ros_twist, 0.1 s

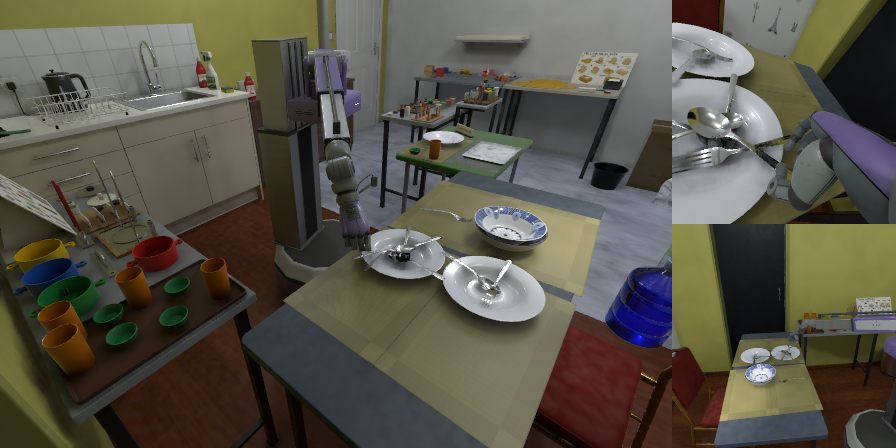R 528 -673 51, 11 15 -98, 58 -81 -6, 6, tips 18 30 104, 18 66 105, 7 36 86, -9 31 78, -19 32 70. Base. Camera 815 -1380 609, -40 75 -53, 89 46 -3

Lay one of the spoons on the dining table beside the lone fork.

twist: {linear: {x: 0.021, y: 0.012, z: -0.070}, angular: {x: 0.00, y: 0.00, z: 0.00}}
gripper: {position: 0.006}
thumb: {thumb_x: 0.000, thumb_y: 0.000, thumb_z: 0.000}
index: {index_x: 0.000, index_y: 0.000, index_z: 0.000}
middle: {middle_x: 0.000, middle_y: 0.000, middle_z: 0.000}
ring: {ring_x: 0.000, ring_y: 0.000, ring_z: 0.000}
little: {little_x: 0.000, little_y: 0.000, little_z: 0.000}
cmd_vel: {linear: {x: 0.000, y: 0.000}, angular: {z: 0.00}}
